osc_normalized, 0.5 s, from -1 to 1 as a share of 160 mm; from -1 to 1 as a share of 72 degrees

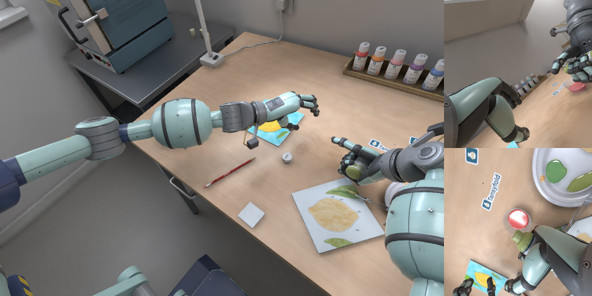R 696 -96 821, 15 97 -20, -2 -20 -98, 12, tips 15 8 124, 20 34 73, 6 34 72, -9 30 67. L 746 23 830, 52 -31 -80, -68 41 -61, 48, tips 15 -15 124, 24 -78 125, 6 -78 125, -10 -40 66. Camera 296 -185 1354, 36 51 -78, 65 -74 -18

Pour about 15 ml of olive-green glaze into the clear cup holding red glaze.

[0.000, 0.000, 0.000, 0.000, 0.000, 0.000, 0.70, 0.000, 0.000, 0.000, 0.000, 0.000, 0.000, 0.000, 0.000, 0.000, 0.000, 0.000, 0.000, 0.000, 0.000, 0.000, 0.000, 0.000, 0.000, -0.01, 0.000, 0.000, 0.000, 0.000, 0.000, 0.000, 0.000, 0.000, 0.000, 0.000, 0.000, 0.000]
